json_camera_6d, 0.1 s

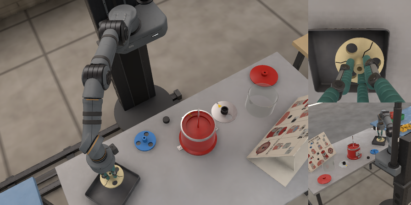R -185 307 1299, 11 55 83, -19 -80 56, 22. Base. Camera 1305, -11 -54 -83
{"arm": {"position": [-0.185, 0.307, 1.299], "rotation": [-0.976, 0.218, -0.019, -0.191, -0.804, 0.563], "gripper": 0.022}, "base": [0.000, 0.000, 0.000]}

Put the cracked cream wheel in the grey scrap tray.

{"arm": {"position": [-0.181, 0.322, 1.319], "rotation": [-0.976, 0.218, -0.019, -0.190, -0.800, 0.569], "gripper": 0.009}, "base": [0.000, 0.000, 0.000]}
